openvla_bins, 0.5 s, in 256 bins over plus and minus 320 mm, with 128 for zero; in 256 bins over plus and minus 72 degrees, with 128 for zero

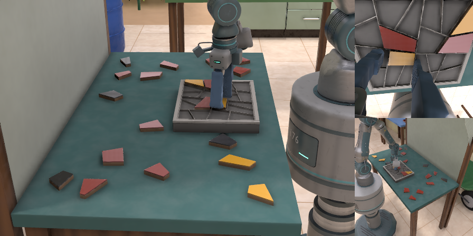R 134 -68 1352, 7 85 52, 39 -50 77, 67. Base. Camera 604, -2 -89 -45

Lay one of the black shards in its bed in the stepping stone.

128 127 121 129 133 130 168 128 128 128
